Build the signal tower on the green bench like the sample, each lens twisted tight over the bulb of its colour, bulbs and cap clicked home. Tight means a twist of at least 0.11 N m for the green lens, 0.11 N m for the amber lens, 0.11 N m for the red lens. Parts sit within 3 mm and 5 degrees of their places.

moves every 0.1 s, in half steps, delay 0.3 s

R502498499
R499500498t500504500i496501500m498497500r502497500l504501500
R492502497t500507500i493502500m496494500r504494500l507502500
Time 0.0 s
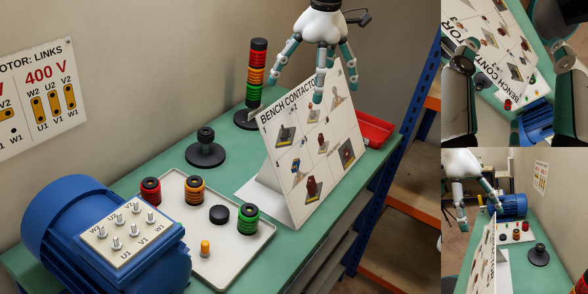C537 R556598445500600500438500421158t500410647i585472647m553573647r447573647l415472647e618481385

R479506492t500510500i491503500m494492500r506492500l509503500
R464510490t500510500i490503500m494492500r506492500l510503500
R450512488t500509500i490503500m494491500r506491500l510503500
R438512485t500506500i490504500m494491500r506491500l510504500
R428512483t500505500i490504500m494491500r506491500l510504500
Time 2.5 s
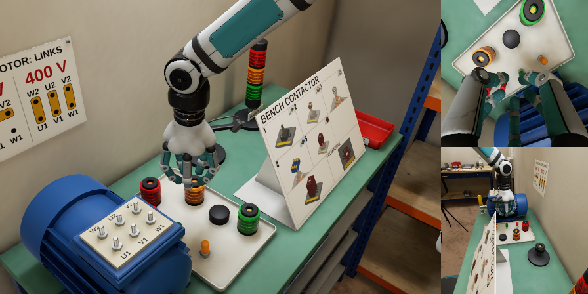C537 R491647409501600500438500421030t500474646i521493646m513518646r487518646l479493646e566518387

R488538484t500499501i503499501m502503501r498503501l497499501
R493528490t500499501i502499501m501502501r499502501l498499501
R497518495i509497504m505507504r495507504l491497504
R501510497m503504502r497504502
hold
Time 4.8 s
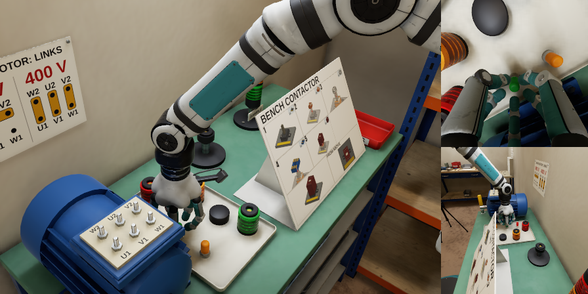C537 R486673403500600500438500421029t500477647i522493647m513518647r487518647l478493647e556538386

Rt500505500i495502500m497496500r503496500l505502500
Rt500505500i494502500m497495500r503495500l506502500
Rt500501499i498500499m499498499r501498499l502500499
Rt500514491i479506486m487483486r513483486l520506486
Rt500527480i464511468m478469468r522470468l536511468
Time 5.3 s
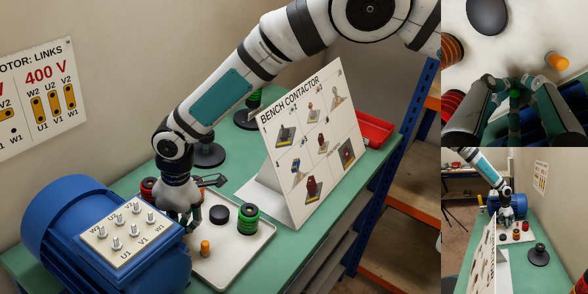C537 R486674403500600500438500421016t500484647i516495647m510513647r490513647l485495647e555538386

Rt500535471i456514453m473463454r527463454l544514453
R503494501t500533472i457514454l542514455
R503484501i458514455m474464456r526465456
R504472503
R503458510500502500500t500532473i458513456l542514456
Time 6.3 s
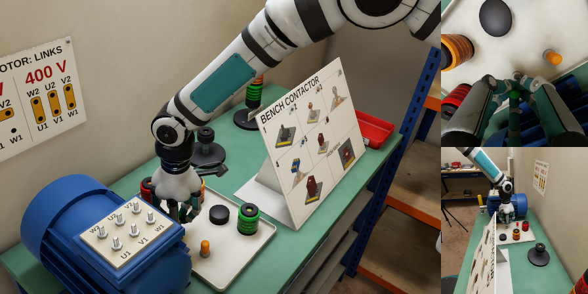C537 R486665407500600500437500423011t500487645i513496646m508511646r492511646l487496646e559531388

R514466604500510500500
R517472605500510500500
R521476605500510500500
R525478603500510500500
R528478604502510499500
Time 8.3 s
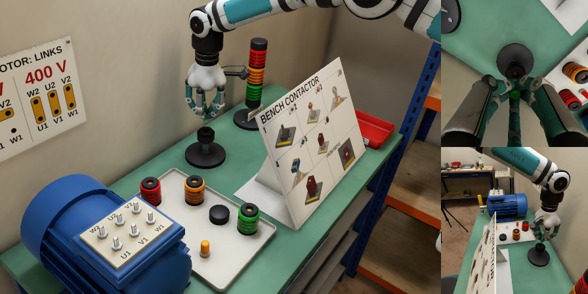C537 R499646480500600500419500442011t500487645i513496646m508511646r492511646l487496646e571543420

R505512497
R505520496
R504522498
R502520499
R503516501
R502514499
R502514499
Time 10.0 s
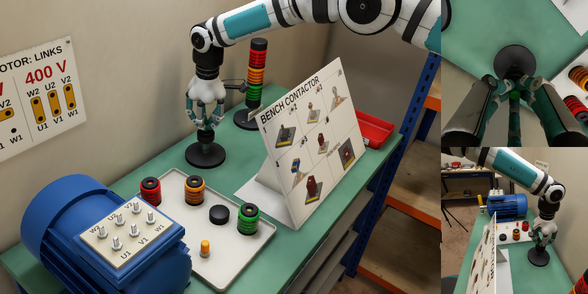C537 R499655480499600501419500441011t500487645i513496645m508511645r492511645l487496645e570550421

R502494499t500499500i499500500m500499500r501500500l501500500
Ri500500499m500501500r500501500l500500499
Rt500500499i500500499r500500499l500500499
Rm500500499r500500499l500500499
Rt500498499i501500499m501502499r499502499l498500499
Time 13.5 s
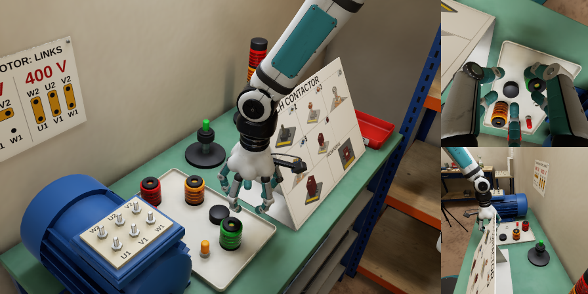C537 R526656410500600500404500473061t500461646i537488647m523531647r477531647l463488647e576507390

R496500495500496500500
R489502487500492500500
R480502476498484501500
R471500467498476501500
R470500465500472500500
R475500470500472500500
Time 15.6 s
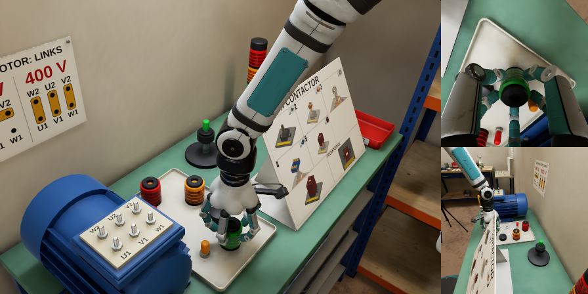C537 R516670400501600500415501448052t500466646i532490647m520527647r480527647l469490647e565519386

Rt500513495i481507491m488483491r512484491l520507491
Rt500526485i463512475m477469475r522469475l537512475
Rt500535476i453515460m471460459r529461460l547515461
R503496501i454515461m472461461r528462462l545515462
R503484501i455515462r528462463
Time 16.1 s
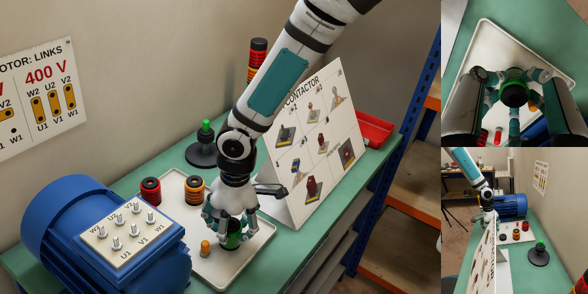C537 R516670400500600500415501448043t500470646i529491646m517524647r483524646l472491646e565519386

R501472502500498500500t500533478i455515463l544515463
R497456508500492500500
R493440517500484500500
R483422530500474500500
R477410540500468500500
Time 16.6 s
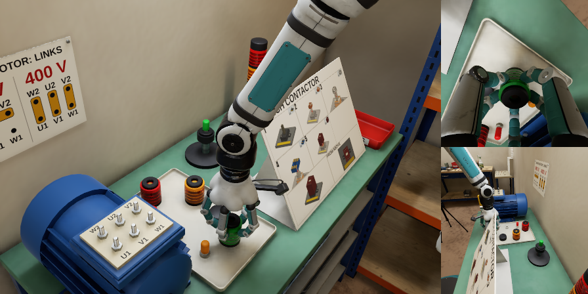C537 R516665400500600500416501445042t500471645i528491646m517524646r483523646l473491645e567515386

R470406550498466501500
R469408559500464500500
R467420571500464500500
R468434582500466500500
R471456596500466500500
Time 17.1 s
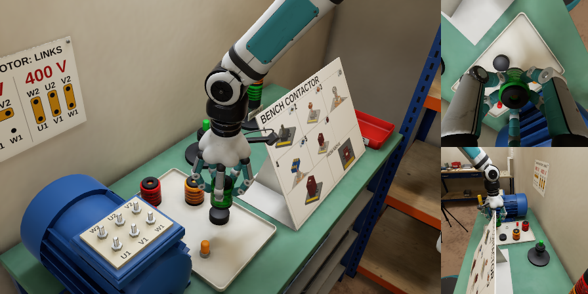C537 R509642412500600500436500423042t500471645i528491646m517524646r483523646l473491645e576506388

R473476606500464500500
R479494610500464500500
R486502609501464502500m474460462r528463463l544514464
R493506610501464502500
R496506613501464502500
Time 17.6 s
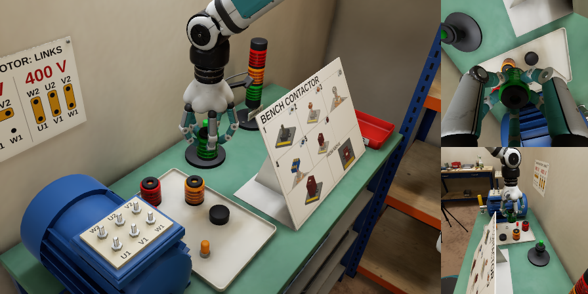C537 R500632438501600499464500407042t500471645i528491646m517524646r483523646l473491645e575512399

R500508611503464501500
R502506606503464501500
R504506591500466500500
R506508573500468500500
R505512548501476502500
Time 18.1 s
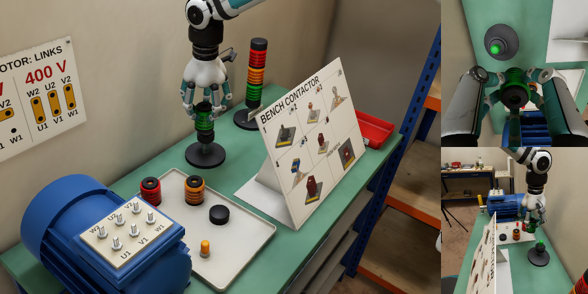C537 R498634468500600500498500400042t500471645i528491646m517524646r483523645l473491645e573528413

R504510527501486502500
R503506512
R504500503503498501500
hold
hold
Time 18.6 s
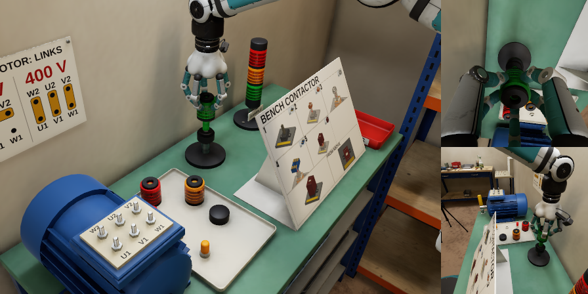C537 R499637480500600499517499401042t500471645i528491646m517524646r483523645l473491645e573538420

hold
Ri455516463m474460461
R502504499
R502514499
R502524499
R502532499
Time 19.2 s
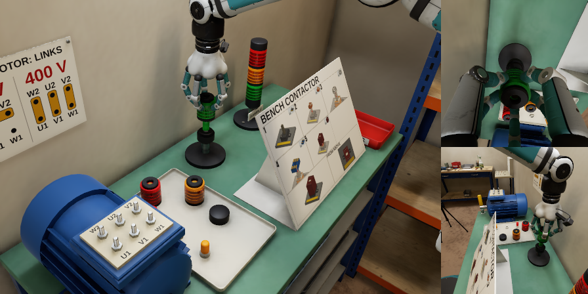C537 R499638480500600500517500401042t500471645i528491646m517524646r483523645l473491645e573538420

R502534499
R502530499
R504522498
R504516498
R504516500
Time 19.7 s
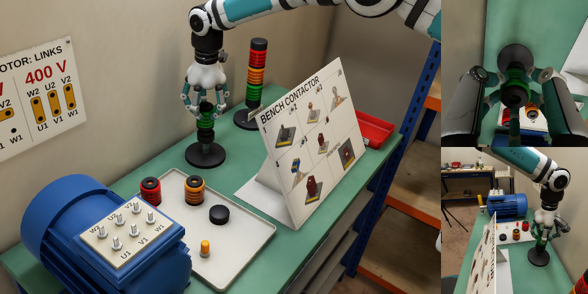C537 R499646480500600500517500401042t500471645i528491646m517524646r483523645l473491645e571543420

R503516501
R502510499
R500506500
Ri455517463l544514465
hold
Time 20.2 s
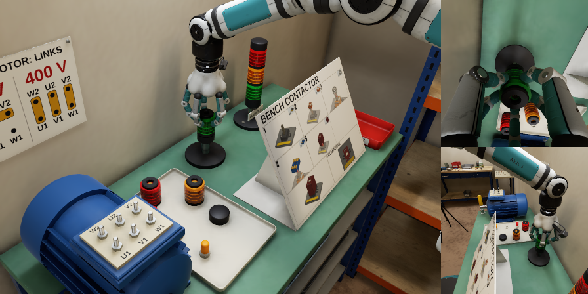C537 R499650480500600500517500401042t500472645i528491646m517524646r483524645l473492645e571545421

hold
R500506500500528500500
R501506502500560500500
R503508501501582502500
R502508499501598502500
R502508499498606501500l544512466
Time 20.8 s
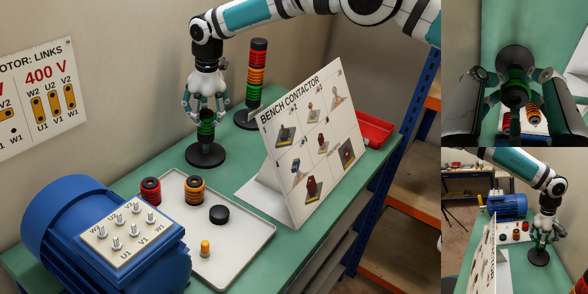C537 R499650480501600500503500400042t500472645i528491646m518524646r484524645l473492645e571546421

R502508499500606500500
R502508499501606502500
R502508499501606502500i456518463r526462464
R502508499500606500500
R502508499500606500500
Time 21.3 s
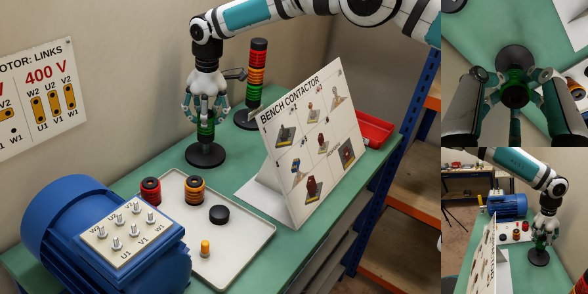C537 R499650480500600500422500437042t500471645i528490646m518524646r484524645l473492645e571546421

R502508499501606502500
R502508499501606502500
R500508500500606500500
R500508500500606500500
R500508500500598500500
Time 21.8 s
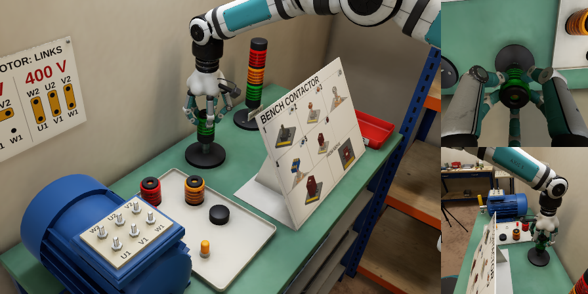C537 R499650480500600500405500530042t500471645i528491646m517524646r483523645l473491645e571545421

R502508499500584500500
R502508499501568502500
R500508500503554501500
R500508500500542500500
R500508500500534500500
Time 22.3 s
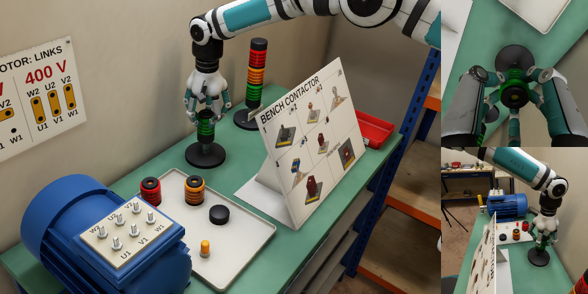C537 R499651480500600500461500592042t500471645i528491645m517524645r483523645l473491645e571546421

R500508500500530500500
R499506498500526500500
R500506500500520500500
R500506500502514499500i456520463m470462462r524461465l544509466
R501506502503510501500
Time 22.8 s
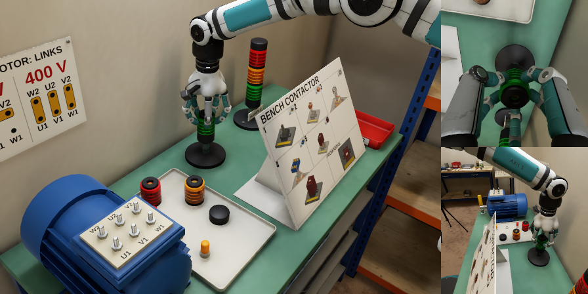C537 R499651480500600499494501600042t500471645i528490646m520522645r486524645l473493645e571546421

R501506502501510502500
R501506502500510500500
R501506502502510499500m469463462r523461466l544508466
R503506501502510499500
hold
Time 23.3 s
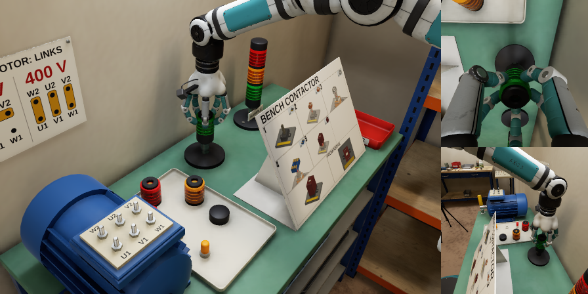C537 R499651480500600499503501600042t500471645i529490646m520522646r486524645l473493645e571546421

R503498501500500500500t501534478i456521463r522460466
hold
hold
hold
Rt501534478m469463462l545508466
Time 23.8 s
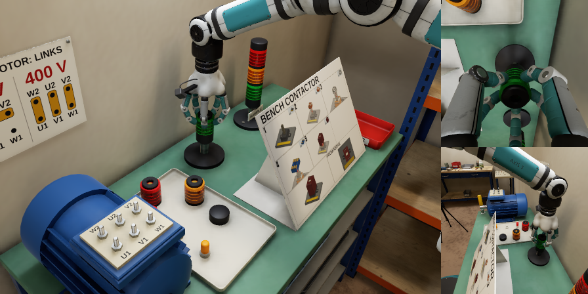C537 R499651480500600499503501600042t500471645i529490646m519522646r485524645l473492645e571545421

R503498501500502500500t501527485i463515475m474470475r519469477l536508477
R503496501502494499500t500510496i486507494m490488494r507488494l514502494
R503496501502490499500t500499500i500500501m500499500r501500500l501500500
R504496500502492499500m501500500r500501500l500501500
Ri500500499l500501500
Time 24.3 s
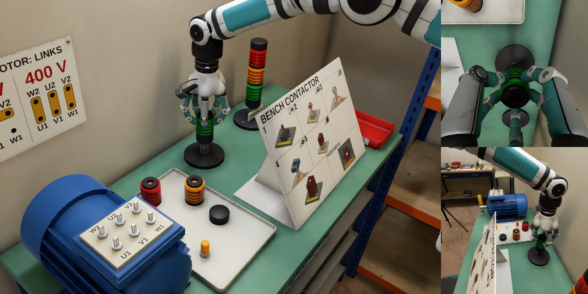C537 R499650480500600500501500600042t500470645i529490646m519523646r485524646l473492646e571545421

Rt500500499m500499499l500501499
Rt500498499i501500499m501501499r499502499l498500499
Rt500493500i505498499m504505499r495506499l492498499
Rt500492501i506498500m504507500r494507500l491497500
Rt500495501m502506500r495505501l493498501
R502498499t500499501i502500501m500503501r497502501
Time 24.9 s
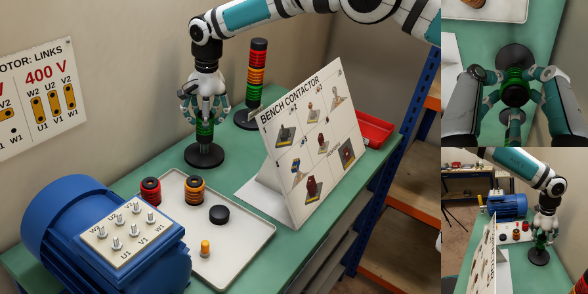C537 R499650480500600500497500600049t500467645i532489646m521525646r483526646l471491646e571545421

R502490499l499499501
R502478499
R502466499
R504456498
R503454492500494500500
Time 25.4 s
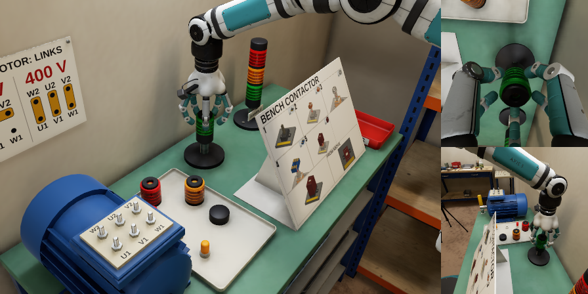C537 R499649480500600501497499600062t500461646i537488647m523532647r478532646l463488647e571543420

R503462479500484500500
R503474456498476501500
R503484428498470501500
R503492408500468500500t500503500i496501500m497497500r501498500l504501500
R502500397500466500500t500507500i493502500m495494500r503495500l507502500
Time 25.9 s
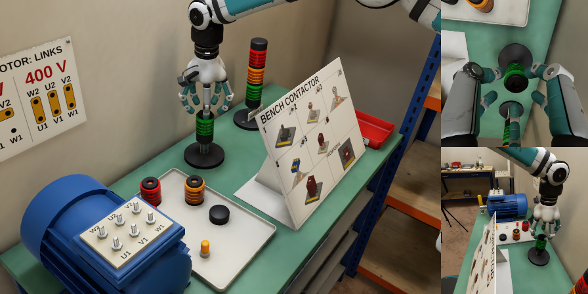C537 R499639476500600501489499599062t500461647i537488647m523531647r477532646l463488647e572534417

R503510394500464500500t500510500i490503500m494492500r505492500l510503500
R503520394500464500500t500511500i489503500m493491500r506491500l511504500
R505528398500466500500t500505500i495502500m497495500r506491500l505502500
R505532400498466501500t500505500i494502500m497495500r503496500l506502500
R505534400498466501500t500503500m498497500r503496500
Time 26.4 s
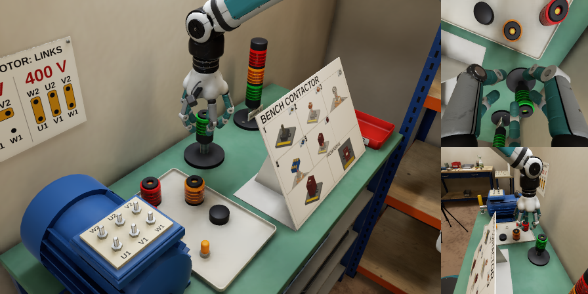C537 R499640450500600501459499591047t500469647i530490647m518526647r481526646l470490647e572520404

R506538402500466500500t500509496i487504494m492489494r507491495l514504494
R508536401500466500500t500501500i498500499m499498499r501499500l502501499
R507532399497464499500
R508528401498464501500t500497502r498503502
R511526402500466500500
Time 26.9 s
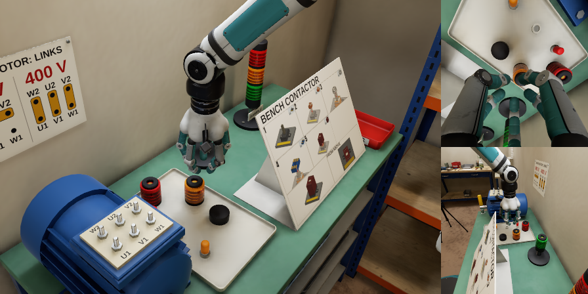C537 R500650423500600501432499573025t500479645i519494645m512516645r488517645l481494645e569517393

R511522411500468500500i501500501
R509520427498468501500m500501501
R506518448498472501500
R505516469500482500500
R504512485500490500500
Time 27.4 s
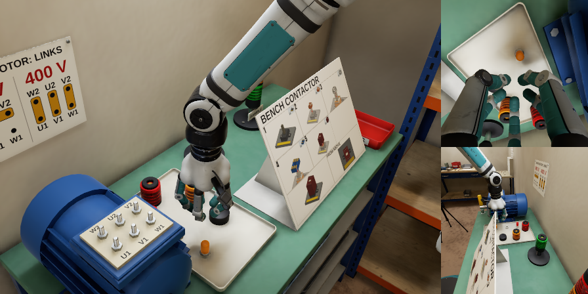C537 R501657397499600501412499547030t500476647i522492646m514518646r486519646l478493646e566516381

hold
hold
hold
R503508501
R504520498
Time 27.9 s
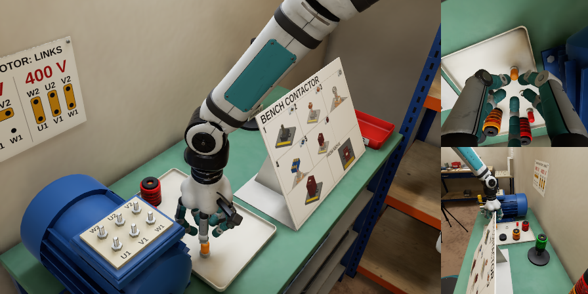C537 R502661391500600501407499536031t500476647i522493647m514519647r486519646l478493646e564517379

R504532498
R502540499
R503540501
R503534501t500502500i498501500m499498500r500499501l500500501
R503524501t500505500i495502500m497495500r502497501l504501501
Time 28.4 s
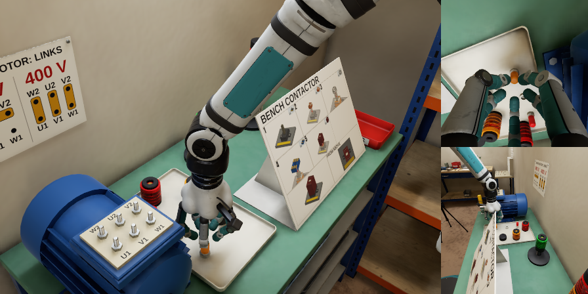C537 R502666391500600500407499536031t500476647i522493647m514519647r486519646l478493646e561522380

R503516501r503496500
Rt500505500i495502500m496495500r504495500l505502500
R503500501t500505500i495502500m496495500r504495500l506502500
Rt500505500i495502500m496495500r503496500l506502500
Rt500505500i495502500m496495500r504495500l506502500
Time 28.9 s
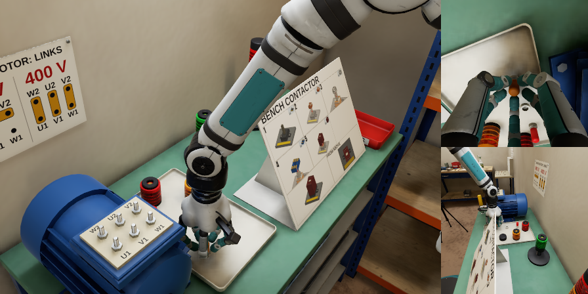C537 R502674391500600500407500536023t500481647i518494647m512515647r488516647l481494647e559527380

Rt500501499i498500499m498497498r502498498l503501498
Rt500515491i480506486m487482485r513482486l521507486
Rt500527479i464511468m477468466r523469467l537512467
R502498499t500535470i457514453m472463451r527463453l544514452
Rt500534471i458514455m473464453r526463454l544514453
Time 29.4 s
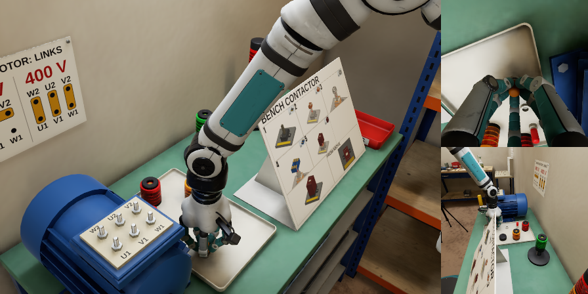C537 R502674391500600500407499536015t500484647i515495648m509512648r491513648l485495648e559527380

Rt500533472i458514456r525463455l543513455
R503490501t500532473
R503478501
R501462506500496500500
R497450517500490500500
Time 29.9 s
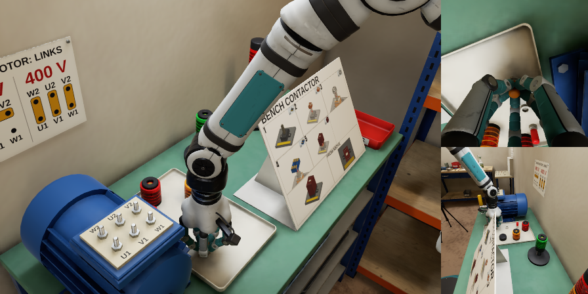C537 R502674391500600500407499536011t500487645i513496645m508511646r493512646l486496646e559526380

R490440540500484500500
R485436565499474498500
R478438584498468501500
R478444593500466500500
R480448598500466500500
